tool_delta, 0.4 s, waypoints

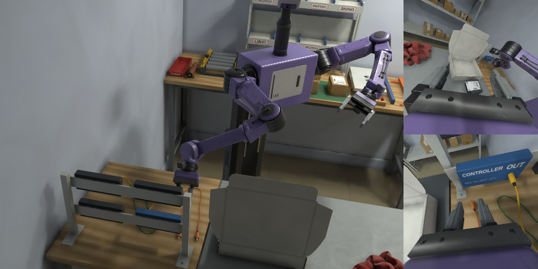R -26 1094 1237, -15 67 -73, -98 0 20, 35. L 634 825 1483, -63 25 -73, -77 -32 55, 94. Base. Camera 1222, 2 53 85, 100 -4 0

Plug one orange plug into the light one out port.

R457431551500500500500 L500500500 B500500500
